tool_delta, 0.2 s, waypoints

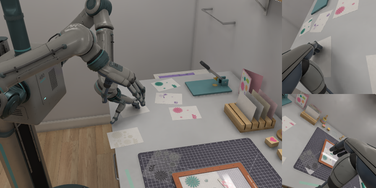R -62 438 690, 0 100 0, 100 0 1, 93, tips 15 -10 122, 21 103 119, 4 105 123, -13 105 119, -28 102 98. L -86 728 992, -8 100 -5, -65 -9 -75, 93, tips 15 37 105, 21 -131 99, 5 -132 103, -12 -132 100, -32 -124 77. Camera 1508, -1 52 85, 100 2 0

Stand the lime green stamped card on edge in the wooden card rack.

R500500499499501499500 L475496503501501490500t500500500i500500500m498501501r500501500l500499500
